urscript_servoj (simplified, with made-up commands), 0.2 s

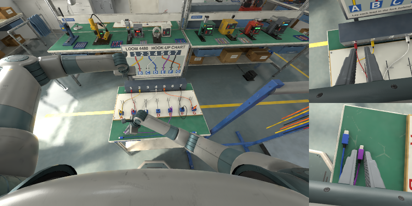R joints 25 2 -65 91 37 -73 -28, 409 213 819, -3 50 -86, 100 6 0, 17. L joints 85 36 -99 100 54 -70 78, 733 189 1061, 50 4 -87, 7 -100 0, 19. Torso joints 880. Base. Head 0 54. Camera 129 2 1595, 58 0 -82, 0 -100 0
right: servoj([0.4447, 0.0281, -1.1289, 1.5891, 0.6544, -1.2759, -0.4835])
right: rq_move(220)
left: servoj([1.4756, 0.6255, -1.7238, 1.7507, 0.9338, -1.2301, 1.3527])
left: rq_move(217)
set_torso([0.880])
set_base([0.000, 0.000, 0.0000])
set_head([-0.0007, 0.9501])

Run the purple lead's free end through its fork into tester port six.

right: servoj([0.4452, 0.0278, -1.1288, 1.5886, 0.6552, -1.2769, -0.4835])
right: rq_move(255)
set_head([-0.0018, 0.9498])
